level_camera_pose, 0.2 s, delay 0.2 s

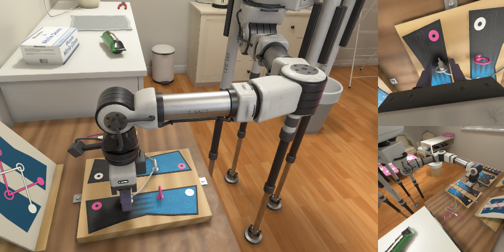R -111 466 377, 0 100 -1, -23 0 97, 41. Base. Camera 505, 4 58 82, 100 -6 0
R472616344500600499477500597041 B500500500

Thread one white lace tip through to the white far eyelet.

R470617344499600499477501597041
